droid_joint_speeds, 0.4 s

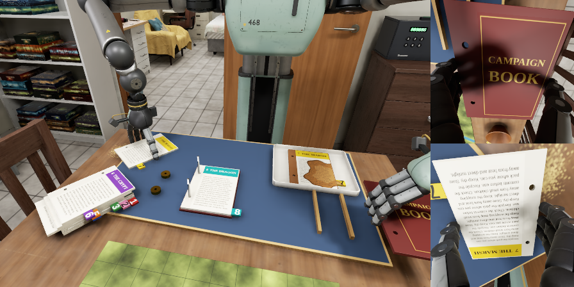R joints 88 82 -118 125 -65 -17 -98, 325 -395 25, -1 0 -100, -67 -74 1, 125, tips 0 -79 143, 23 63 146, 0 63 146, -23 64 146. L joints 103 35 -123 77 -66 17 40, 615 293 120, 0 -4 -100, 4 100 -4, 126, tips 0 79 143, 23 -72 146, 0 -71 146, -23 -71 146. Torso joints 720. Base. Camera 1013 -24 506, -83 -15 -54, -17 99 -1

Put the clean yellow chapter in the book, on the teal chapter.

[-0.03, 0.03, 0.06, -0.10, 0.01, 0.05, 0.45, 0.13, 0.000, 0.000, 0.000, 0.000, 0.000, 0.000, 0.000, 0.000, 0.000, 0.000, 0.000, 0.000, 0.00, 0.00, 0.00, 0.00, 0.00, 0.00, 0.00, 0.07, 0.000, 0.000, 0.000, 0.000, 0.000, 0.000, 0.000, 0.000, 0.000, 0.000, 0.000, 0.000, 0.000, 0.000, 0.000, 0.000]
